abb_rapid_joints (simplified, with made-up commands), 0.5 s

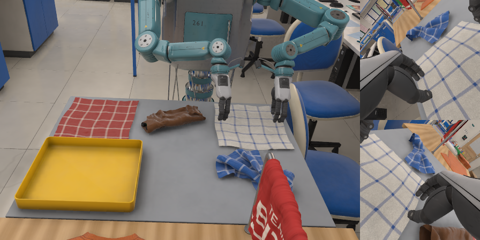R joints 63 3 -69 87 16 -89 67, 540 44 50, 2 1 -100, 100 2 2, 37, tips 15 21 124, 21 73 125, 4 74 125. L joints 79 54 -89 111 37 -63 71, 540 233 52, 2 -1 -100, -100 -1 -2, 37, tips 15 -21 125, 21 -73 125, 4 -73 125. Torso joints 270. Base. Camera 1530 -127 685, -83 2 -56, -1 100 5
T_ROB_R: MoveAbsJ [62.8,3.0,-68.9,86.6,16.1,-88.7,67.3], v10, fine, tool0;
T_ROB_R: g_MoveTo 37.5;
T_ROB_R: Set_thumb [15.2,20.7,124.2];
T_ROB_R: Set_index [21.3,72.8,125.0];
T_ROB_R: Set_middle [4.3,73.5,124.8];
T_ROB_L: MoveAbsJ [79.1,54.0,-89.0,111.0,37.4,-62.7,71.0], v10, fine, tool0;
T_ROB_L: g_MoveTo 37.1;
T_ROB_L: Set_thumb [14.8,-20.6,124.6];
T_ROB_L: Set_index [21.2,-72.8,125.4];
T_ROB_L: Set_middle [4.1,-72.7,125.1];
Set_torso [269.9];
Set_base [0.0,0.0,0.0];

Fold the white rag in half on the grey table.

T_ROB_R: MoveAbsJ [61.2,0.7,-71.0,82.5,13.5,-86.4,69.6], v60, fine, tool0;
T_ROB_R: g_MoveTo 37.0;
T_ROB_R: Set_thumb [15.3,20.7,123.9];
T_ROB_R: Set_index [21.3,72.9,124.9];
T_ROB_R: Set_middle [4.3,73.6,124.8];
T_ROB_L: MoveAbsJ [76.3,54.3,-89.8,108.5,34.5,-59.5,70.6], v60, fine, tool0;
T_ROB_L: g_MoveTo 37.3;
T_ROB_L: Set_thumb [14.7,-20.5,124.7];
T_ROB_L: Set_index [21.2,-72.9,125.4];
T_ROB_L: Set_middle [4.2,-72.8,125.0];
Set_base [0.1,0.0,0.0];
